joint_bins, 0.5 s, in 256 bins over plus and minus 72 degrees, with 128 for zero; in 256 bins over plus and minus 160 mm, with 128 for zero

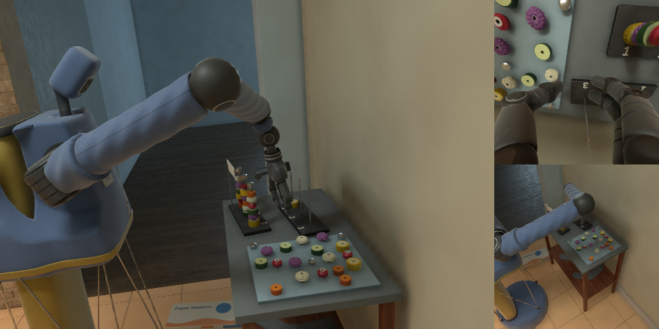R joints 118 23 -117 110 -65 11 76, 748 -36 138, 15 2 -99, -16 99 -1, 48, tips 0 -36 176, 15 35 178, -15 34 178. Torso joints 613. Base. Camera 556 -1371 736, 5 95 -31, 99 -8 -9

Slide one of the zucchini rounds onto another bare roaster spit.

126 143 122 137 130 119 120 80 128 128 128 128 128 128 128 128 128 128 128 128 128
